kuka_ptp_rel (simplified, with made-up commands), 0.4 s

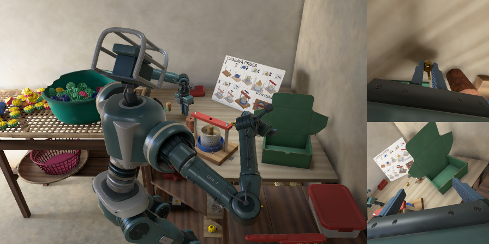R joints 25 74 -6 135 65 -59 -131, 465 -261 293, 82 33 -48, 21 -94 -28, 110. L joints 97 55 -113 88 -85 73 37, 498 336 58, 0 0 -100, 8 -100 0, 18. Torso joints 343. Base. Camera -399 -959 986, 48 70 -53, 81 -58 -4

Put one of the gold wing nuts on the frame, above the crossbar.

R: PTP_REL {A1 0.06, A2 -0.02, A3 -0.04, A4 0.01, A5 -0.01, A6 -0.04, A7 0.01}
L: PTP_REL {A1 4.17, A2 0.12, A3 2.47, A4 6.15, A5 1.08, A6 5.29, A7 -9.73}
L: GRIP(0.4)
